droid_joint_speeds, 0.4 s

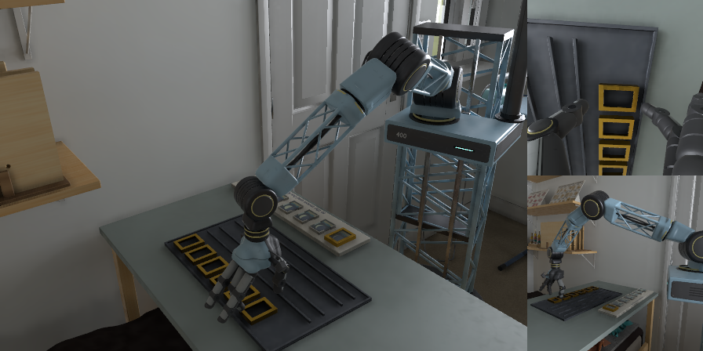R joints -12 65 -31 72 36 52 -11, 880 -81 61, 0 0 -100, 96 -27 0, 90, tips 0 -58 176, 30 124 158, 0 56 178, -30 125 157. Torso joints 577. Base. Camera 1634 594 882, -68 -59 -43, -64 77 -3

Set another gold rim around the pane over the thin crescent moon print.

[0.01, 0.02, 0.01, -0.01, 0.00, -0.01, 0.00, 0.41, 0.000, 0.000, 0.000, 0.000, 0.000, 0.000, 0.000, 0.000, 0.000, 0.000, 0.000, 0.000, 0.000, 0.000, 0.000, 0.000]
